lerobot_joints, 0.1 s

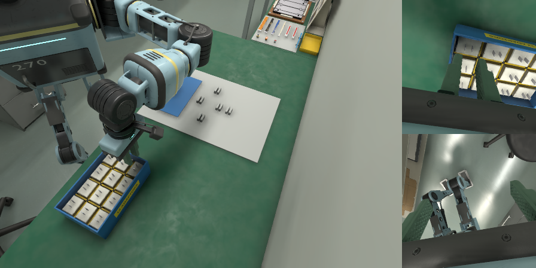R joints 154 75 -77 141 -51 109 -91, 280 -299 258, 0 0 -100, -26 -97 0, 110. L joints 124 32 -83 94 -89 97 102, 548 148 124, 1 -1 -100, 64 -77 2, 20. Torso joints 311. Base. Camera 908 152 682, -51 29 -81, 43 90 5
{"right_j1.pos": 153.5, "right_j2.pos": 74.7, "right_j3.pos": -76.8, "right_j4.pos": 140.6, "right_j5.pos": -50.8, "right_j6.pos": 108.7, "right_j7.pos": -91.5, "right_grip.pos": 100, "left_j1.pos": 123.9, "left_j2.pos": 32.5, "left_j3.pos": -82.7, "left_j4.pos": 94.5, "left_j5.pos": -89.4, "left_j6.pos": 96.6, "left_j7.pos": 101.7, "left_grip.pos": 18, "t1.pos": 310.9, "forward.pos": 0.0, "left.pos": 0.0, "turn_left.pos": 0.0}

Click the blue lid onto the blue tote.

{"right_j1.pos": 153.5, "right_j2.pos": 74.7, "right_j3.pos": -76.8, "right_j4.pos": 140.6, "right_j5.pos": -50.8, "right_j6.pos": 108.7, "right_j7.pos": -91.5, "right_grip.pos": 100, "left_j1.pos": 124.7, "left_j2.pos": 32.3, "left_j3.pos": -82.2, "left_j4.pos": 94.1, "left_j5.pos": -88.5, "left_j6.pos": 97.6, "left_j7.pos": 101.6, "left_grip.pos": 18, "t1.pos": 310.8, "forward.pos": 0.0, "left.pos": 0.0, "turn_left.pos": 0.0}
